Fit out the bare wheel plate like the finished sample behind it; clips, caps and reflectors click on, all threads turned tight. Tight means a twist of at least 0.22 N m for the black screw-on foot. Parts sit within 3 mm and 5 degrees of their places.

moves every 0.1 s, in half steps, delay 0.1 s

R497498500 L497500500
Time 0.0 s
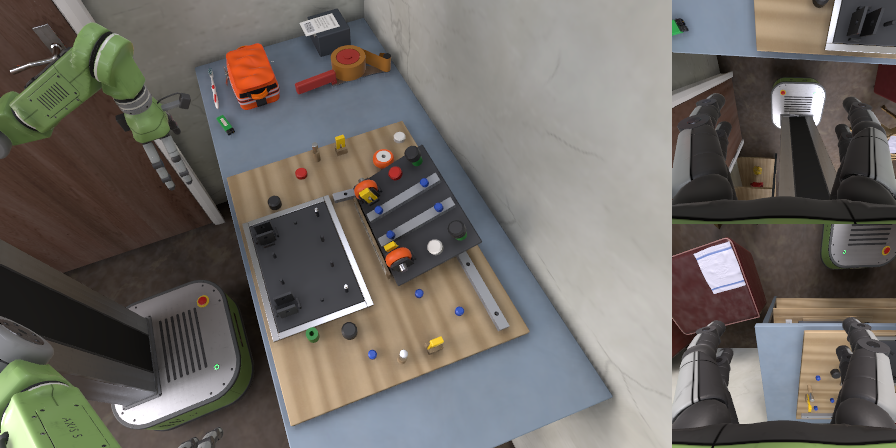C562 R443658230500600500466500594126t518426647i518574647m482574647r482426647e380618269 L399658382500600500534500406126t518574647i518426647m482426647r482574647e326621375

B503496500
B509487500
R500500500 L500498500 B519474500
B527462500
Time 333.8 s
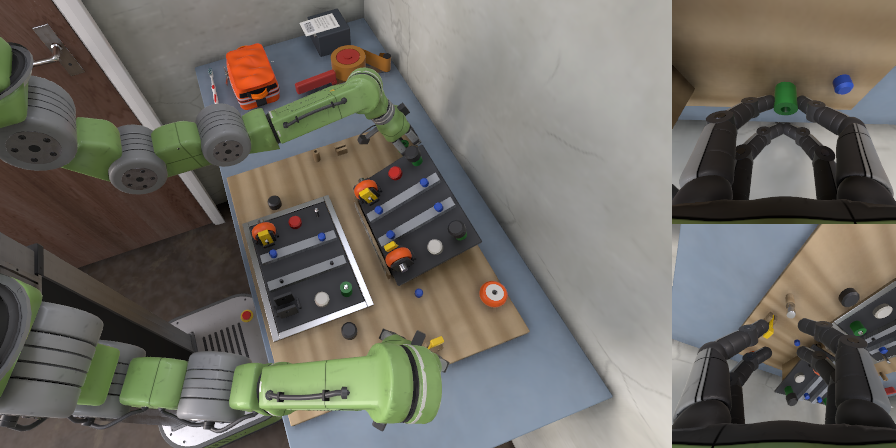C562 R516674276515595527413500549031t519476646i518524647m482523646r482477647e440654264 L533701419548586516468500595020t518519646i518484645m482495646r482505646e430645382

hold
L497494500m500524486
L497486500
L497474500
L497462500
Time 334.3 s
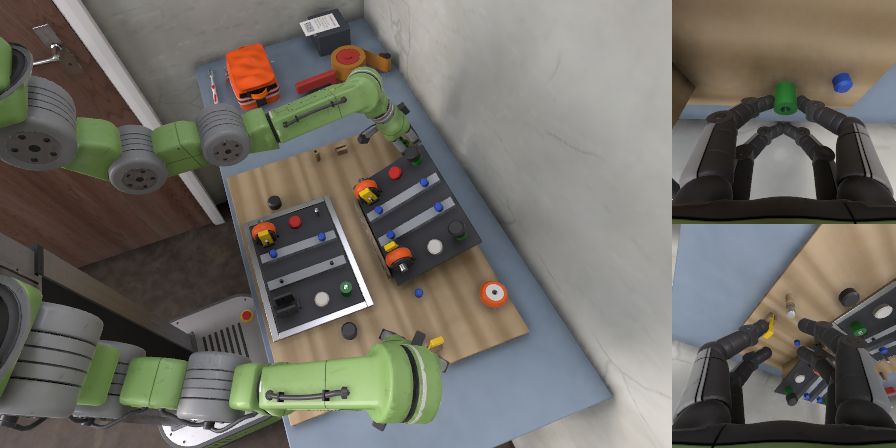C562 R516674276515595527413500549031t519476646i518524647m482523646r482477647e440654264 L533700419548586516468500595020t518519646i518484646m482495646r482505646e430644382

L497462500
hold
hold
hold
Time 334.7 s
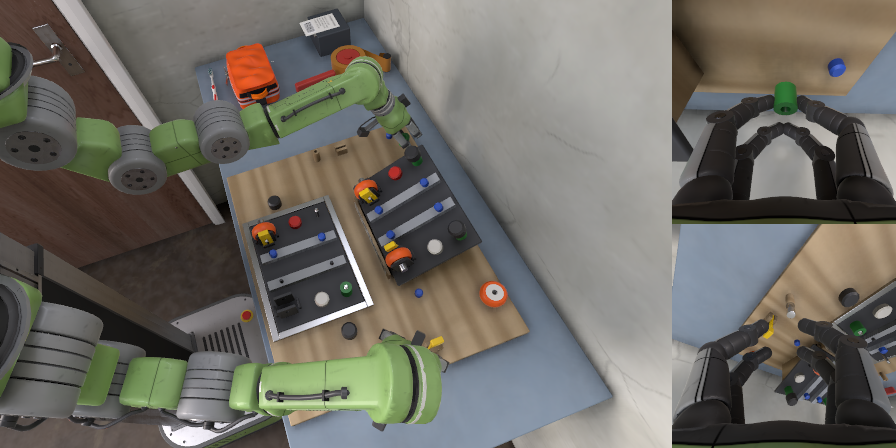C562 R516674276515595527413500549031t519476646i518524647m482523646r482477647e440654264 L533694419548586516468500595020t518519646i518484646m482495646r482505646e430643382

hold
L471468477500488500500
L443440454500474500500
L422434435500468500500
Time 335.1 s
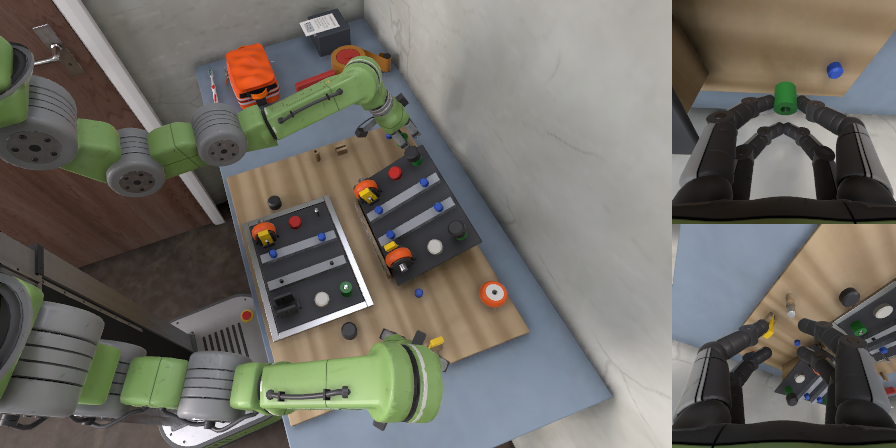C562 R516674277515595527413500549031t519476646i518524647m482523646r482477647e440654264 L529691416547586518463500593020t518519646i518484646m482495646r482505646e428643381

L415448430501466502500
L411464428501466502500
L412474425498466501500
L410484427498466501500
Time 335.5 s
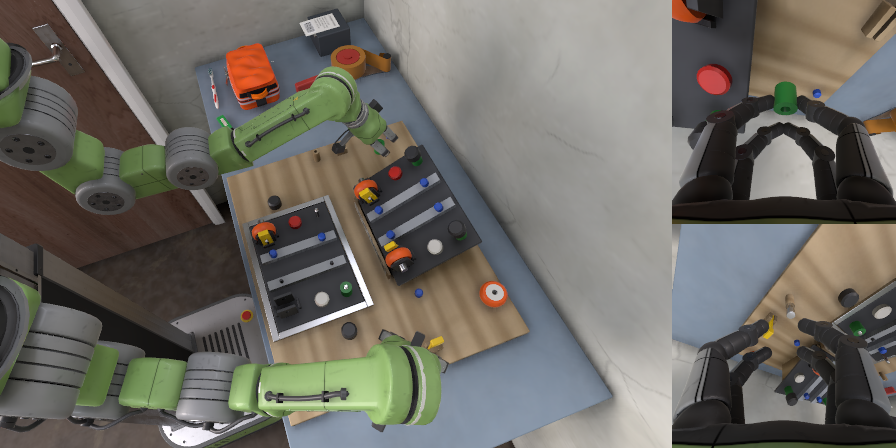C562 R516674276515595527413500549031t519476646i518524647m482523646r482477647e440654264 L512681403542586530443500582020t518519646i518484646m482495646r482505646e415647370

L409488425500466503500e441516458
L406498425500466503500
L406506425500466503500
L407516426500464503500
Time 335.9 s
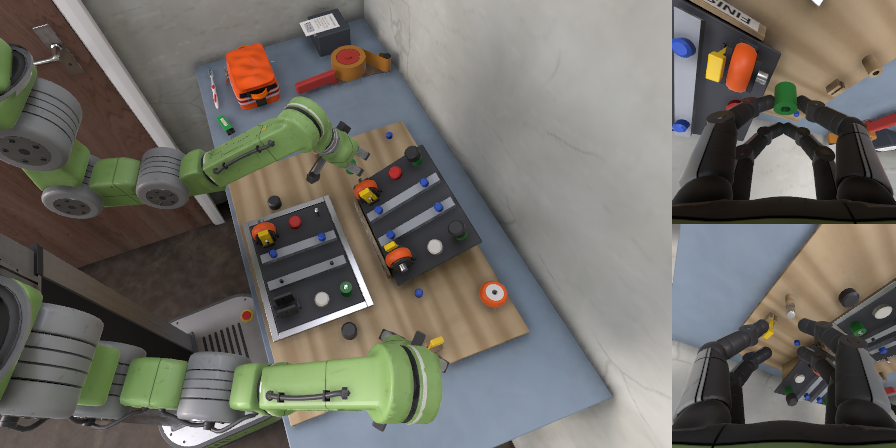C562 R516674276515595527413500549031t519476646i518524647m482523646r482477647e440654264 L494680388534586538425500566020t518519646i518484646m482495646r482505646e402651361

L411526428500466503500
L423532439500470503500
L439534452498476501500
L460532468498484501500
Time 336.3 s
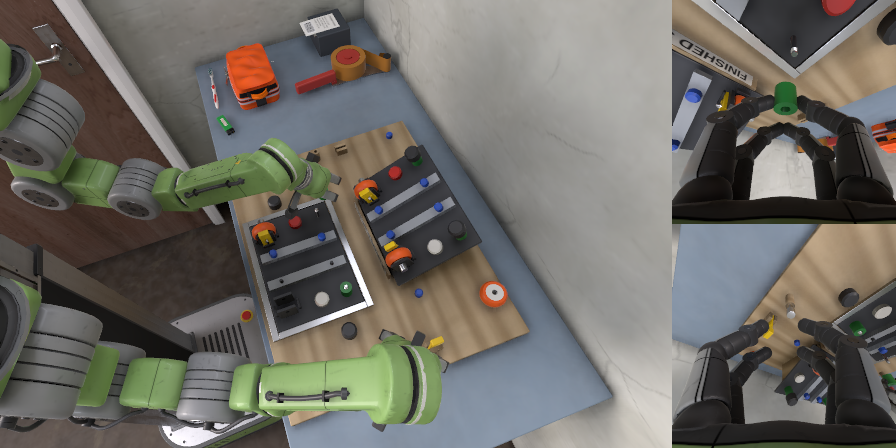C562 R516674276515595527413500549031t519476646i518524647m482523646r482477647e440654264 L477685375524586545413499549020t518519646i518484646m482495646r482505646e390652356

L476528481
L488516492
L494506499
hold
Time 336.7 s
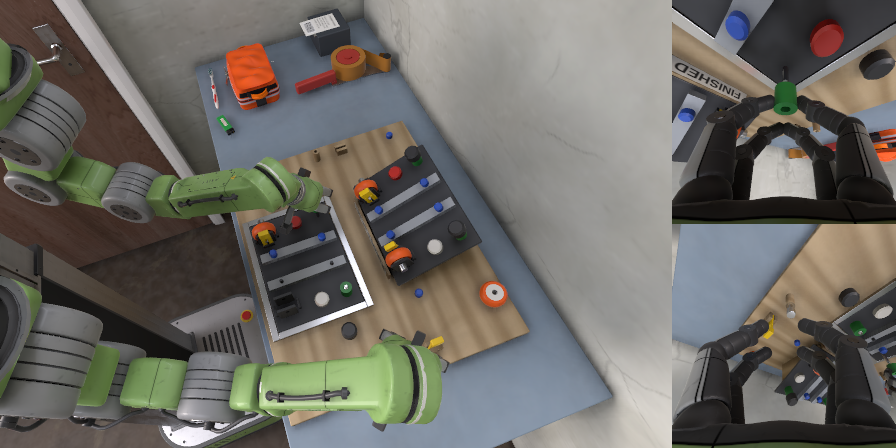C562 R516674276515595527413500549031t519476646i518524647m482523646r482477647e440654264 L473689371522586546410499544020t518519646i518484646m482495646r482505646e386654356

hold
hold
L497504500
L498508501e500514500
L498514501
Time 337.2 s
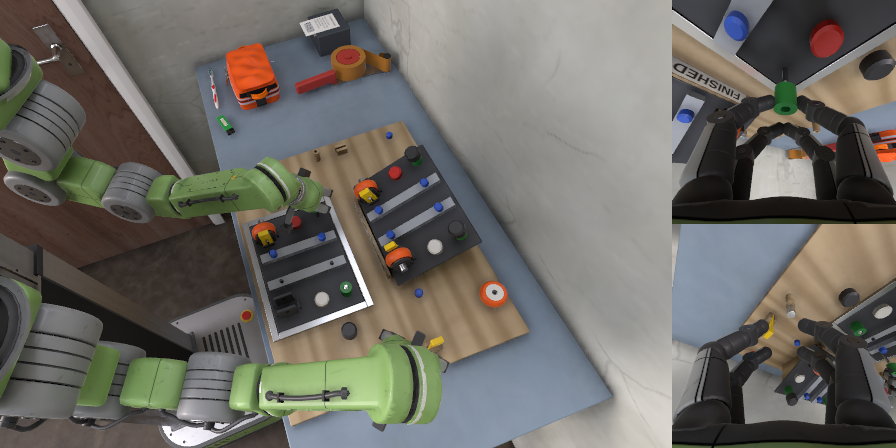C562 R516674276515595527413500549031t519476646i518524647m482523646r482477647e440654264 L473690371522586545410499544020t518519646i518484646m482495646r482505646e386654356

L498520501
L497526500
L496532501
L496532501
